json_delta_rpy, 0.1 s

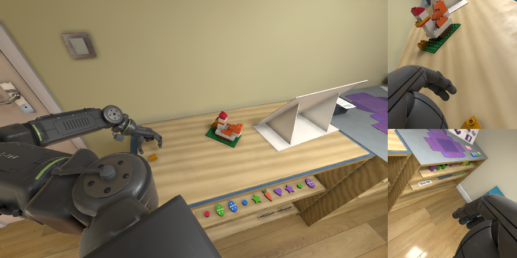R 502 -349 337, 0 0 -100, 100 0 0, 81, tips 13 -10 103, 18 89 104, 3 90 105, -11 90 102, -24 88 86. L 194 517 81, -2 -21 -98, -100 9 0, 64, tips 12 -1 104, 20 -77 105, 6 -77 105, -8 -33 55, -18 -33 50. Base. Head 55 42. Camera 98 69 569, 43 61 -67, 82 -58 0

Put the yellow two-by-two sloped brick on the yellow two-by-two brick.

{}
